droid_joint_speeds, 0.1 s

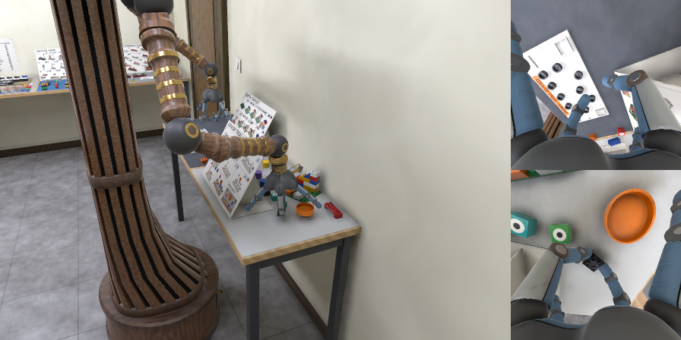R joints 98 41 -122 97 30 -71 142, 478 -405 34, 9 -5 -99, -48 -88 0, 26, tips 0 -24 178, 144 0 159, 0 22 178, -142 0 161. L joints 81 75 -131 94 68 -52 -131, 484 552 119, 0 0 -100, 92 38 0, 40, tips 0 30 179, 146 0 157, 0 -30 178, -146 0 157. Torso joints 612. Base. Camera -114 -1546 864, 34 82 -45, 92 -38 0

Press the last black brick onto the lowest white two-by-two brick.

[-0.11, 0.23, 0.04, 0.33, 0.19, -0.15, -0.26, 0.95, 0.000, 0.040, -0.038, -0.021, 0.000, 0.013, 0.000, -0.050, -0.051, 0.034, 0.000, 0.026, 0.00, 0.00, 0.00, 0.00, 0.00, 0.00, 0.00, 0.79, 0.000, 0.000, 0.000, 0.000, 0.000, 0.000, 0.000, 0.000, 0.000, 0.000, 0.000, 0.000, -0.003, 0.000, 0.000, 0.00]
